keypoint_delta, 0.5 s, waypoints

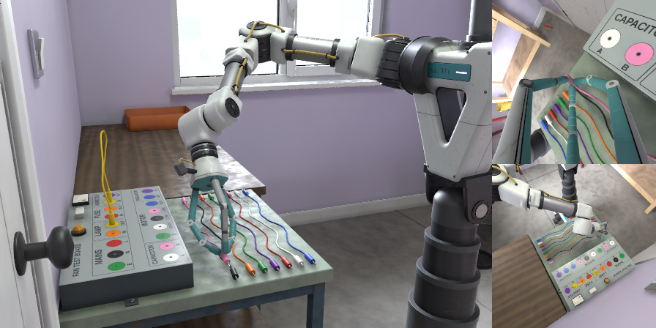R -52 423 793, 20 77 -61, -34 64 69, 9, tips 0 -20 199, 6 0 196, -7 -1 196. Base. Camera 474, 0 29 96, 100 1 0

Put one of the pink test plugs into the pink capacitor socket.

R503408453450567597426536608t500500500i484499494m516499494 B500500500
